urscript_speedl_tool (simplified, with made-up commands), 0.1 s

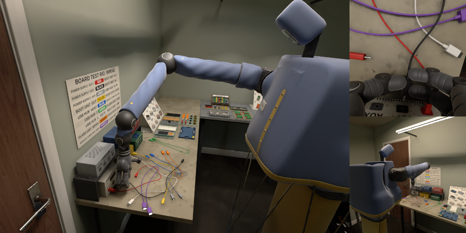R -224 704 751, 0 100 -5, -6 -5 -100, 2, tips 0 -14 158, 15 10 159, -15 12 160. Base. Camera 739, 2 38 92, 100 -5 0

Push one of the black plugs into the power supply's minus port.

speedl(in_tool([-0.054, -0.002, 0.010, 0.01, 0.05, 0.05]), a=5)
rq_move(255)
set_thumb([0.000, 0.000, 0.000])
set_index([0.000, 0.000, 0.000])
set_middle([0.000, 0.000, 0.000])
set_base([0.000, 0.000, 0.00])
